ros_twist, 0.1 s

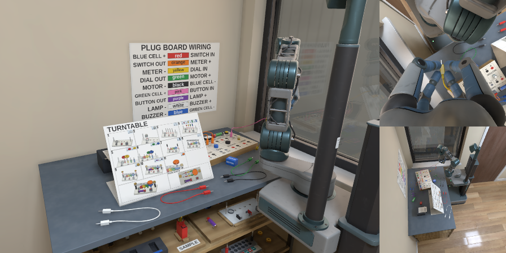R 299 -73 306, -22 8 -97, 95 26 -19, 16, tips 0 -18 157, 18 0 158, 0 18 157, -18 0 157. Base. Camera -468 866 610, 81 -49 -33, -51 -86 2

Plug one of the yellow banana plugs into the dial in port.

twist: {linear: {x: -0.003, y: 0.009, z: 0.025}, angular: {x: -0.08, y: -0.06, z: 0.01}}
gripper: {position: 0.001}
thumb: {thumb_x: 0.000, thumb_y: 0.000, thumb_z: 0.000}
index: {index_x: 0.000, index_y: 0.000, index_z: 0.000}
middle: {middle_x: 0.000, middle_y: 0.000, middle_z: 0.000}
ring: {ring_x: 0.000, ring_y: 0.000, ring_z: 0.000}
cmd_vel: {linear: {x: 0.000, y: 0.000}, angular: {z: 0.00}}
